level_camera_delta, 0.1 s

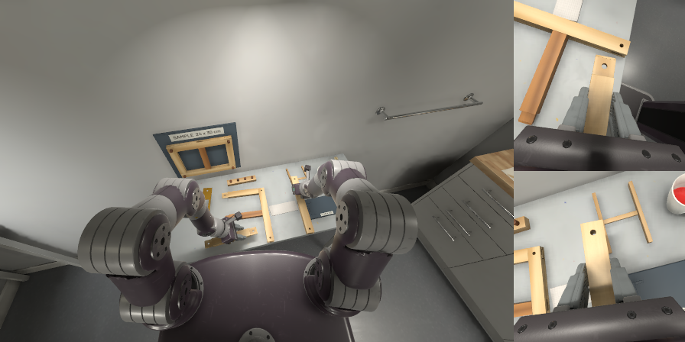R 205 817 496, -8 85 51, 99 1 13, 34. L -70 856 282, 51 85 15, 28 0 -96, 33. Base. Camera 942, 0 80 59, 100 0 0

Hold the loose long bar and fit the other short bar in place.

R500500500500500500466 L530515488500513499490 B500500500
